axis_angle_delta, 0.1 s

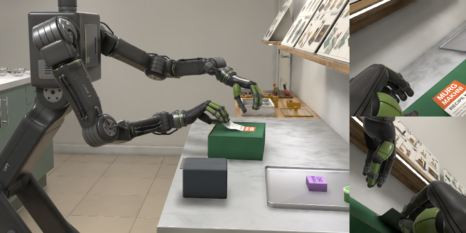R 559 37 102, 90 -9 -43, 43 -4 90, 0, tips 15 41 124, 21 52 125, 3 52 125, -12 49 121, -27 49 110. L 643 112 137, 21 -35 -91, -87 36 -34, 24, tips 15 -27 124, 21 -66 125, 4 -67 125, -13 -67 122, -28 -69 110. Base. Camera 571 -1745 415, -10 98 -17, 99 11 0

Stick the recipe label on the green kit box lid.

right position: -0.1 -0.1 0.0; thumb: 0.1 1.0 -0.3; index: -0.1 -0.7 -0.3; middle: 0.1 -0.3 -0.1; little: 0.0 0.0 0.0
left position: 0.0 0.0 0.0; rotation: 0.97 -0.22 0.03 0.1; gripper: 2.4; thumb: 0.0 0.0 0.0; index: 0.0 0.0 0.0; middle: 0.0 0.0 0.0; ring: 0.0 0.0 0.0; little: 0.0 0.0 0.0
base: 0.0 0.0 0.0
